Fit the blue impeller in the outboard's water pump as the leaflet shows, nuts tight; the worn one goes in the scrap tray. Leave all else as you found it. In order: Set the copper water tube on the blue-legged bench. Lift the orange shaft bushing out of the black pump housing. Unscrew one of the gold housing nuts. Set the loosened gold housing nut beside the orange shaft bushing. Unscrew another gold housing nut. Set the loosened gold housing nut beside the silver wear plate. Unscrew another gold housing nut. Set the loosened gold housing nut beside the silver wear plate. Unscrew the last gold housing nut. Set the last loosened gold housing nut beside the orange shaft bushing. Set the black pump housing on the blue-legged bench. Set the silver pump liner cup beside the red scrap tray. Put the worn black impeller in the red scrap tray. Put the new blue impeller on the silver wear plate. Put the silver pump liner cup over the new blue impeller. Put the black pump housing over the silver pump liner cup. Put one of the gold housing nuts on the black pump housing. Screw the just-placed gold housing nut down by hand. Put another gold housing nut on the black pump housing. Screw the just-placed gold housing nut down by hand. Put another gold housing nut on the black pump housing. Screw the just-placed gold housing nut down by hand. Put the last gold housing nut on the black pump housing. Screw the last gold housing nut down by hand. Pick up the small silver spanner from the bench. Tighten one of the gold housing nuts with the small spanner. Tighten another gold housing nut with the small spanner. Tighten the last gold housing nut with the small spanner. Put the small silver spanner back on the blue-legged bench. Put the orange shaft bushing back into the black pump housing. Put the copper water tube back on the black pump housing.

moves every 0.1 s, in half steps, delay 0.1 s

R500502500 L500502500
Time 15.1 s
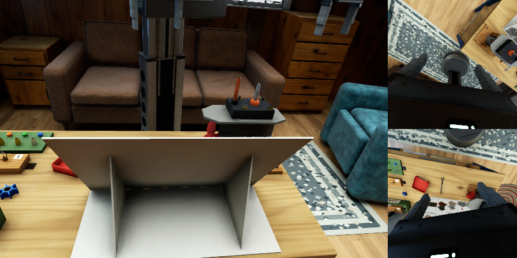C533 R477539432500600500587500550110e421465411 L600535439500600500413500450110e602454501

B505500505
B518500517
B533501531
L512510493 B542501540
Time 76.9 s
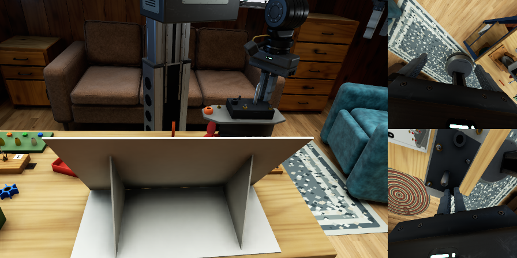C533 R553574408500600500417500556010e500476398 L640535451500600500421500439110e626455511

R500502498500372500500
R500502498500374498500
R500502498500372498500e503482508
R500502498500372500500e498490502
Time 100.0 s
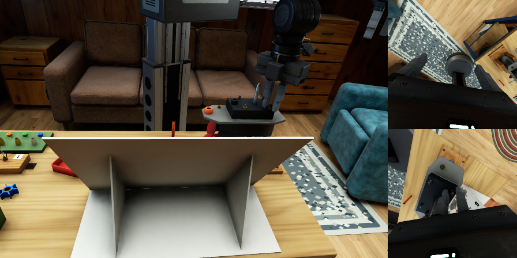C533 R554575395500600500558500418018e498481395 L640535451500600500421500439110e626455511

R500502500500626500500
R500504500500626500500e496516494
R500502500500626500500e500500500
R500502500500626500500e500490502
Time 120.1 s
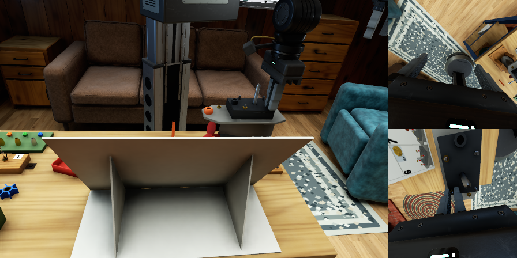C533 R555574395500600500460500592010e499479396 L640535451500600500421500439110e626455511

R500502502500378500500e507464515
R500502502500378500500e505478510
R500502502500378500500e498490502
R500502502500376500500
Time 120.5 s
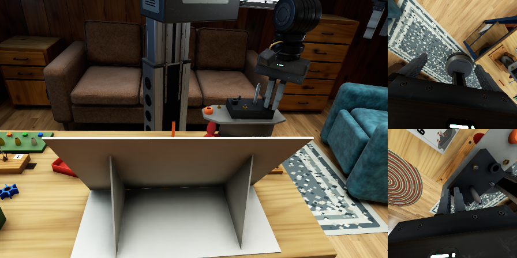C533 R555574395500600500409500541010e500475398 L640535451500600500421500439110e626455511

R500502502500378500500e498496500
R500502502500378500500
R500502502500378500500e494500496
R500502502500378500500
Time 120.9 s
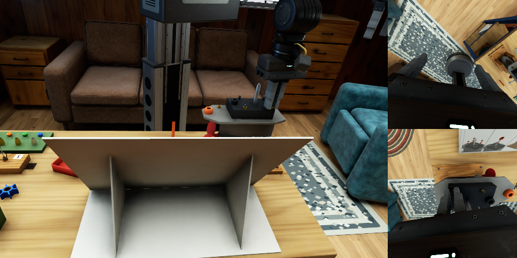C533 R555574395500600500414500450010e500475398 L640535451500600500421500439110e626455511

R498502502502378500500e496496498
R498502502502378500500e496498498
R498502500502378500500
R498502500500376500500e496496498
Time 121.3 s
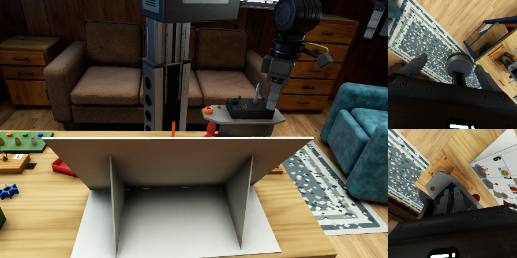C533 R555574395500600500480500402010e500474398 L640535451500600500421500439110e626455511

R498502500500376500500e496502496
R498502500500378500500
R500502500500378500500e498498500
R500502500500378500500
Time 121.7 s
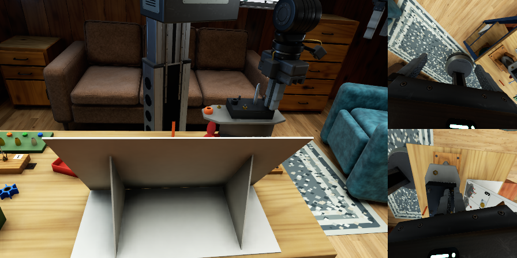C533 R555574395500600500560500420010e500475398 L640535451500600500421500439110e626455511

R500502500500384500500
R498502500500422500500
hold
R500502500
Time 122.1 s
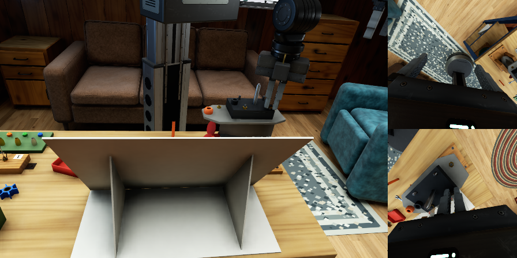C533 R554574395500600500596500472010e500473399 L640535451500600500421500439110e626455511

hold
hold
R500476502500504500500
R502454502500514500500
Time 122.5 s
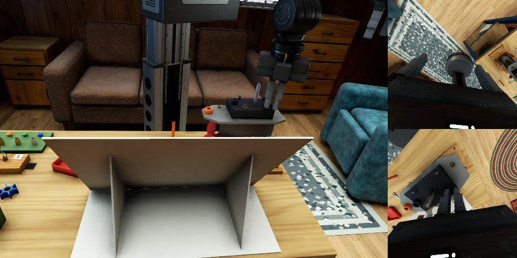C533 R555573395500600500596500472010e500472399 L640535451500600500421500439110e626455511

R510454505500546500500
R517474509500580500500
R523496510500600500500
R525510508500604500500
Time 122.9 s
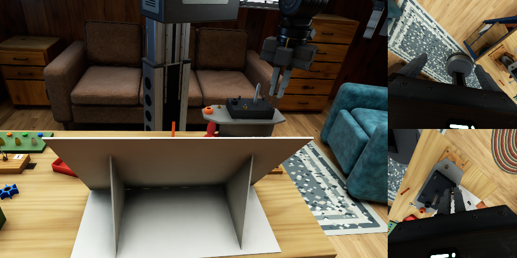C533 R557566396500600500579500439010e500470400 L640535451500600500421500439110e626455511

R525530510500604500500
R523548510500598500500
R515562507500570500500
R508566503500538500500
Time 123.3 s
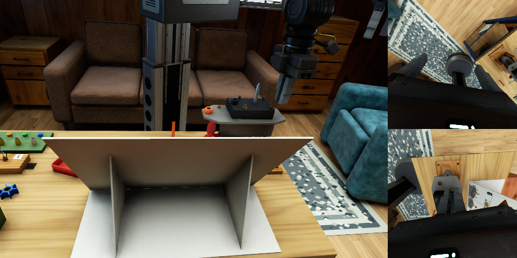C533 R562574398500600500519500402010e505481399 L640535451500600500421500439110e626455511

R502554500
R500538500500504500510
R500518500500500498508
hold
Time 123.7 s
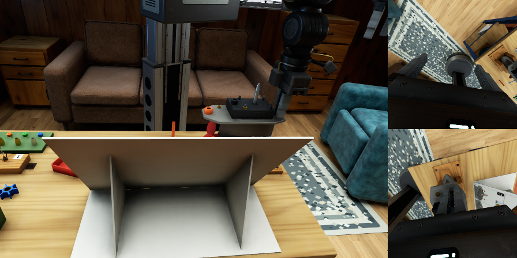C533 R562582398500600500512501401019e506487399 L640535451500600500421500439110e626455511

hold
hold
hold
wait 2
R498472500500506500500
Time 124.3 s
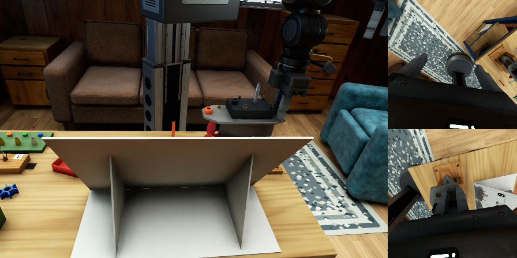C533 R562582398500600500513500401018e506487399 L640535451500600500421500439110e626455511

R496442498500518500500
R488422497500550500500
R480424498500584502500e473448494
R474438496500604502500e471452494
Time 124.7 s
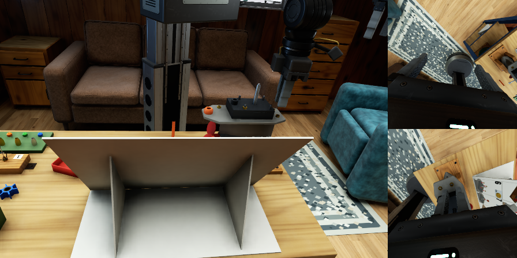C533 R560568398500600500481500402018e502480398 L640535451500600500421500439110e626455511

R473454494500612500500e474454496
R473466494500614500500e471464494
R475468494500614500500e474464496
R473472494500612500500e476466498
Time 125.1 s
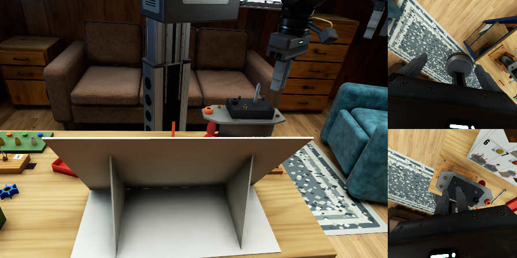C533 R555560397501600500418500443018e496472396 L640535451500600500421500439110e626455511

R473476494500612500500e474470496
R473482494500612500500e476476496
R473488494502612500500e475482494
R473494494502612500500e475484494
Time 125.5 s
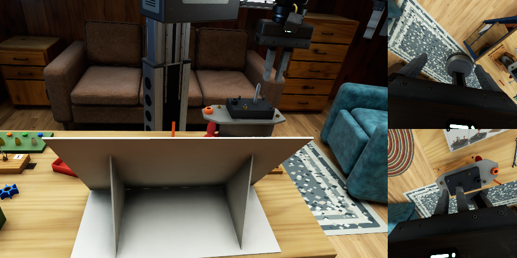C533 R550555396501600500401501517018e491468395 L640535451500600500421500439110e626455511

R473500494502612502500e477488494
R473502494500612502500e477498490
R474504496500612500500e475494492
R474510496500614500500e475498490
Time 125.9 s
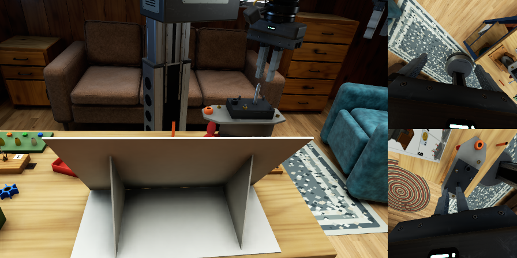C533 R545555394500600500441500580018e486468393 L640535451500600500421500439110e626455511

R471518494500612500500e475510486
R473536494500610500500e478532480
R475556494500604500500e483530483
R482564495500582500500e493528488
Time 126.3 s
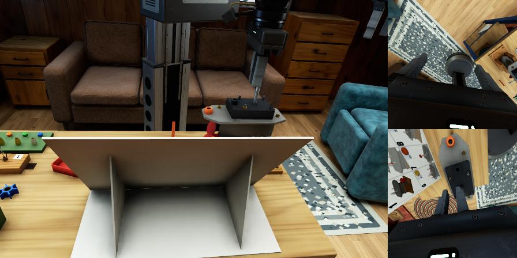C533 R540560394500600500503500600018e482471391 L640535451500600500421500439110e626455511

R488560497500556500500e495526490
R494538500500528500500
hold
hold
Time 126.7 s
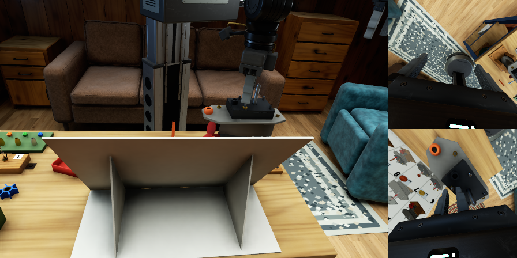C533 R538569393500600500537500593018e482477389 L640535451500600500421500439110e626455511

R498502500
hold
hold
R500516500
R502530500
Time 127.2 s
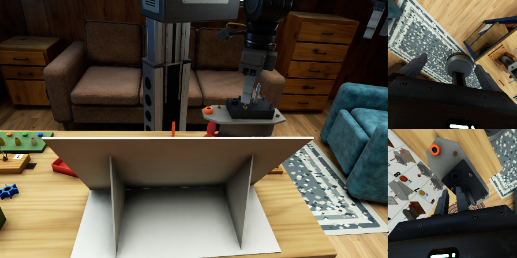C533 R538569393500600500537500593018e482477388 L640535451500600500421500439110e626455511

R502532500
R500524500
R500514500
hold
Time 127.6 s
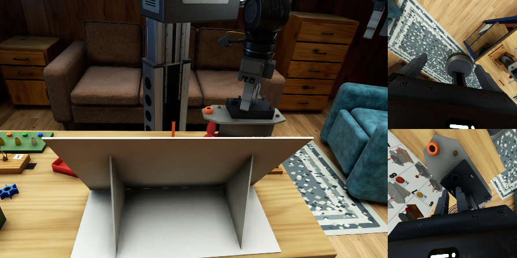C533 R538575393500600500536500593018e483481388 L640535451500600500421500439110e626455511

hold
R500502500500502500483
hold
hold
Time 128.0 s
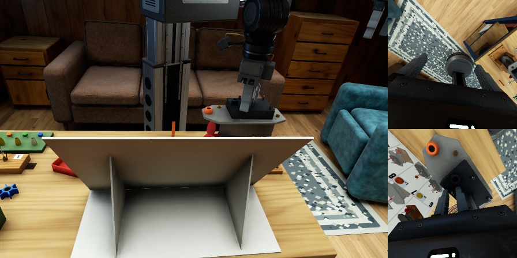C533 R538575393500600500537500593018e483481388 L640535451500600500421500439110e626455511

hold
hold
hold
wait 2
R500502500500452500500
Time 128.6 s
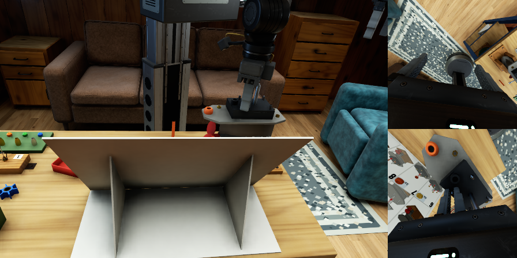C533 R538575393500600500537500593010e483481388 L640535451500600500421500439110e626455511

R500502500500406500500e505476508
R500502500500378500500
R500502500500378500500
R500502500500376500500e509470511
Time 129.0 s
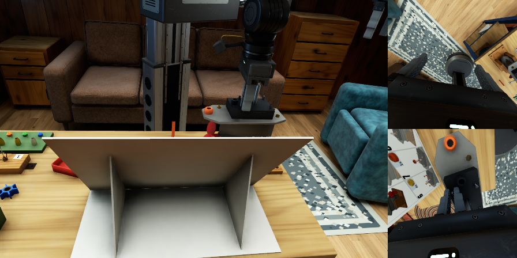C533 R538575393500600500477500597010e484477389 L640535451500600500421500439110e626455511

R500502500500378500500
R500502500500376500500e504486506
R500502500500378500500
R500502500500378500500e496500498
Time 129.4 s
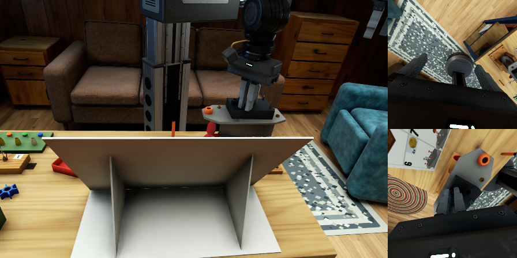C533 R538575393500600500412500547010e485475390 L640535451500600500421500439110e626455511

R500502500500376498500
R500502500500376498500e496500498
R500502500500376500500
R500502500500378500500e500494502
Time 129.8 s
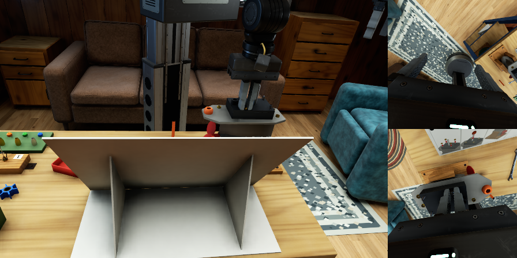C533 R538575393500600500406500465010e485475390 L640535451500600500421500439110e626455511

R500502500500378500500e498496500
R500502500500378498500
R500502500500376498500e498498500
R502502500500378500500
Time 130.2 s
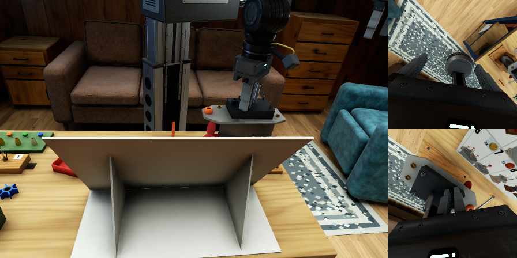C533 R538575393500600500463500407010e485474390 L640535451500600500421500439110e626455511

R502502500500376500500e498498500
R502502500500378500500
R502502500500378500500e496500498
R500502500500378500500
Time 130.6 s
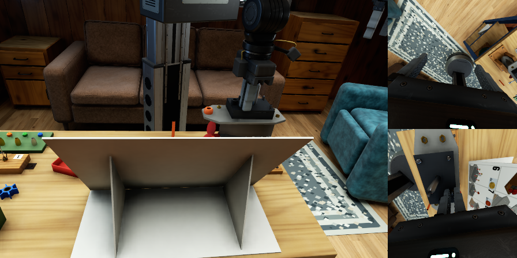C533 R538575393500600500536500407010e485474391 L640535451500600500421500439110e626455511

R500502500502378500500
R500502500502378500500
R500502500500384500510
R500502500500424500508
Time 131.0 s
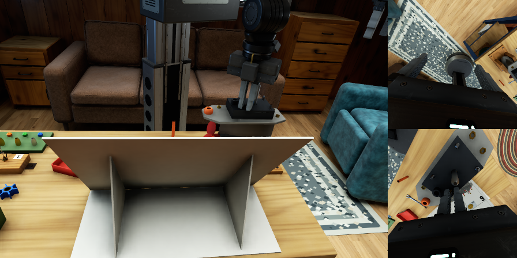C533 R538575393500600500596500473010e486472392 L640535451500600500421500439110e626455511

R500502500500466500500
hold
R500502500500508500500
R500502500500550500500
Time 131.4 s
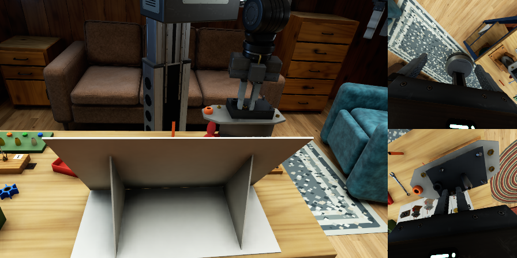C533 R538575393500600500600500497018e486471392 L640535451500600500421500439110e626455511

R500502500500594500500
R500502500500620500500
R500502500500626500500
R500502500500626500500
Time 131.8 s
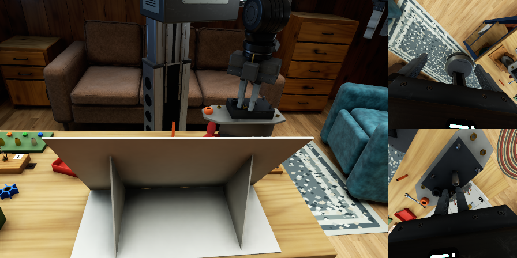C533 R538575393500600500585500447018e485474390 L640535451500600500421500439110e626455511

R500504502500626500500
R500502502500626500500
R500502500500626500500e494512494
R500502500498626500500
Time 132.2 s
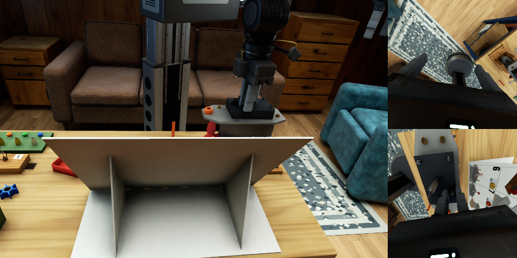C533 R538575393500600500504500400018e482480388 L640535451500600500421500439110e626455511

R500504500500626500500
R500502502500628500500
R500502498500628500500e498498500
R498502500500628500500
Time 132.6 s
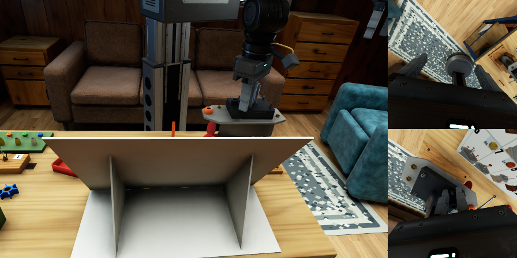C533 R538575393500600500426500432018e482484387 L640535451500600500421500439110e626455511

R500502500500628500500e504490504
R500502502500628500500e500488502
R500502500500628500500
R498502500500628500500e502496502
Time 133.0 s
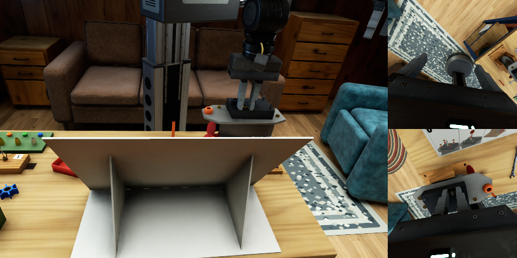C533 R538575393500600500400500502018e482483387 L640535451500600500421500439110e626455511

R498502500500628500500e498496500
R500502500500626500500e502494502
R500504500502626500500e502496502
R500502500500628500500
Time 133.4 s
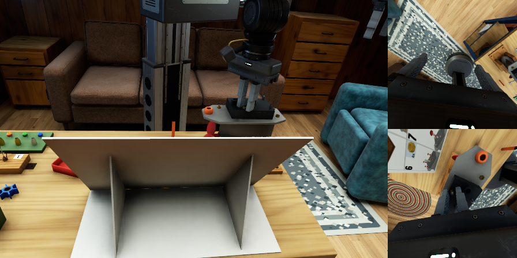C533 R538575393500600500447500585018e482483387 L640535451500600500421500439110e626455511

R500502500500628500500e500492502
R500504500500626500500e502494502
R500502500500618500483
R500502502500580500500
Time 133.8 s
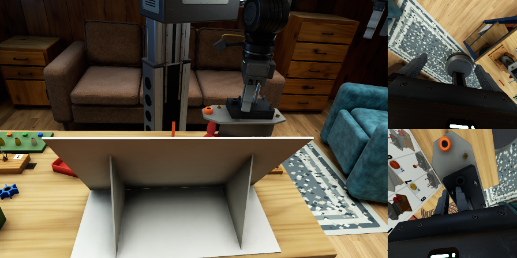C533 R538575393500600500530500595018e482484387 L640535451500600500421500439110e626455511

hold
R500502500
R500502500500492500500
R500502500500452500500
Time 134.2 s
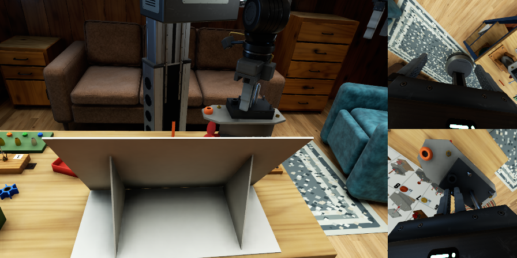C533 R538575393500600500553500585010e482485387 L640535451500600500421500439110e626455511

R500502500500406500500e502474506
R500502500500378500500
R500502500500374500500
R500502500500374500500e507470510
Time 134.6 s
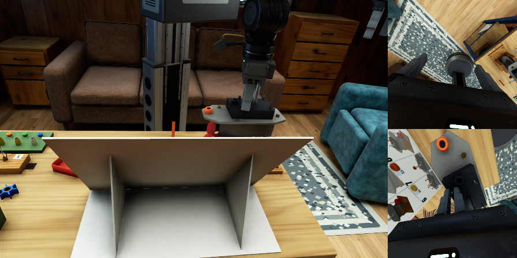C533 R538575393500600500492500600010e482481388 L640535451500600500421500439110e626455511

R500502500500374500500
R500502500500374500500
R500502500500372500500e509470511
R500502500500372500500
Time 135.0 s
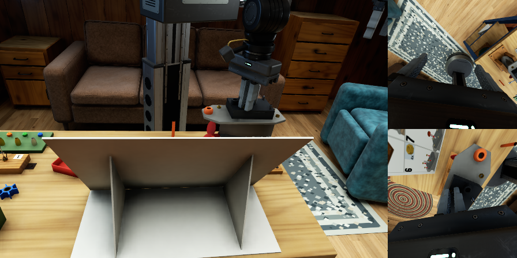C533 R538575393500600500419500559010e484476390 L640535451500600500421500439110e626455511

R500502500500372500500e502482506
R500502500500374500500
R500502500500372500500e498496500
R500502500500374500500
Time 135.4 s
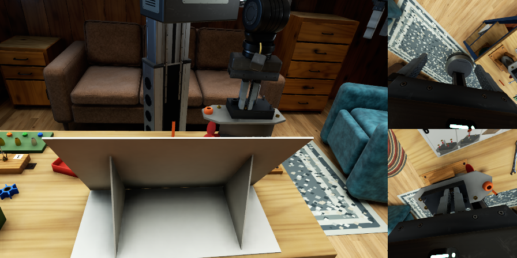C533 R538575393500600500403500475010e485474391 L640535451500600500421500439110e626455511

R500502500500372498500e496494500
R502502500500372498500e496496500
R502502500500374500500e496500498
R502502500500372500500e500500500
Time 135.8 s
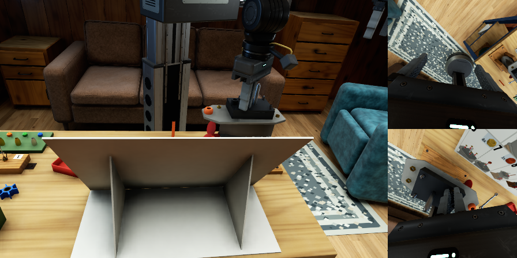C533 R538575393500600500447500415010e485474390 L640535451500600500421500439110e626455511

R502502500500374500500
R502502500500372500500e494496498
R502502500500372500500
R502502500502374500500e494498498
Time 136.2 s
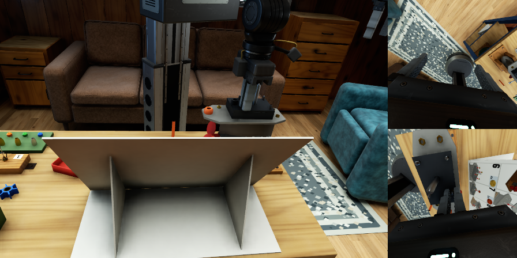C533 R538575393500600500542500409010e485474390 L640535451500600500421500439110e626455511

R502502500502374500500
R500502500502372500500
R500502500500380500510
R500502502500420500508
